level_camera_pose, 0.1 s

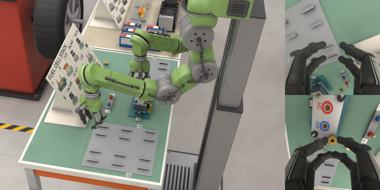R 41 1204 1393, 0 100 0, -100 0 -7, 15, tips 18 -15 147, 18 16 147, -18 6 144, -18 -7 144. L -151 1188 1127, -3 100 -1, -83 -2 56, 28, tips 18 22 147, 18 -22 147, -18 -22 147, -18 22 146. Base. Camera 1296, 3 67 74, 100 -5 0
R510801598500600500400500493015t500500500i500500500m500500500r500500500 L462797532497600499417498556028t500500500i500500500m500500500r500500500 B500500500

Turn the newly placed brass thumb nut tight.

R509801598500600500405501469016t500499500i500501500m500501500r500499500 Lt500500501
